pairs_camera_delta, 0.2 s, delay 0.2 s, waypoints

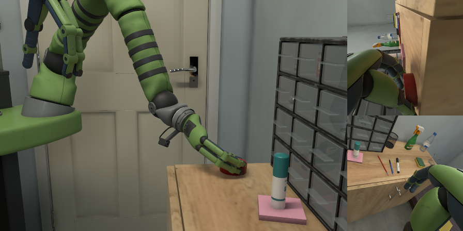R -197 -80 538, 0 97 24, 74 16 -65, 118, tips 15 -28 141, 23 110 144, 6 110 144. L 148 109 799, 86 51 -3, 10 -10 99, 63, tips 15 -3 146, 23 -85 144, 6 -76 143. Camera 309, 0 -97 -23

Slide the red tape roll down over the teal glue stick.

R: position x=+0 y=+0 z=+0 | L: position x=+2 y=-27 z=-15 rotation rx=-0.3 ry=+0.0 rz=+0.2 grip=-13 thumb thumb_x=+1 thumb_y=-4 thumb_z=+1 index index_x=-1 index_y=+10 index_z=-1 middle middle_x=+0 middle_y=-2 middle_z=+1
